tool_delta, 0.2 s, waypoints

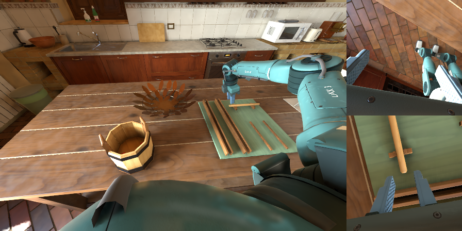R 351 425 569, 34 94 3, 9 0 -100, 32. L -513 131 55, 0 100 0, 93 1 37, 110. Base. Head -21 45. Camera 509, 0 70 71, 100 0 0

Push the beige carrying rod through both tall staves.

R495498535500500499494 L500500500499500501500 B501500500 E500500
